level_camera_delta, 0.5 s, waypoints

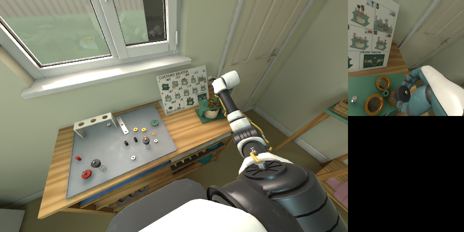R 319 512 631, 1 100 0, 42 0 91, 33, tips 16 21 124, 24 69 125, 6 69 125, -10 43 56, -22 42 51. Base. Head -25 48. Camera 1542, 0 75 67, 100 0 0

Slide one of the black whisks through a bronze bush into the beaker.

R500535499500500500485t501516497i499492498m500492497r500500500l501499501 B500500500
